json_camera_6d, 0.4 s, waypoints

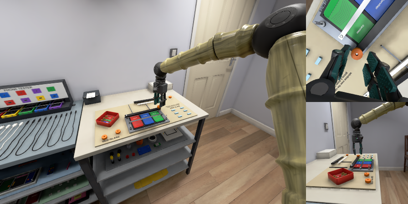R 47 5 788, 0 87 50, -71 -35 61, 40. Camera 475, 0 -87 -49
{"arm": {"position": [0.047, 0.005, 0.788], "rotation": [-0.706, 0.350, -0.615, -0.708, -0.353, 0.612], "gripper": 0.040}}

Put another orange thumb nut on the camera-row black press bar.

{"arm": {"position": [0.086, -0.038, 0.844], "rotation": [-0.141, 0.487, -0.862, -0.990, -0.074, 0.120], "gripper": 0.040}}
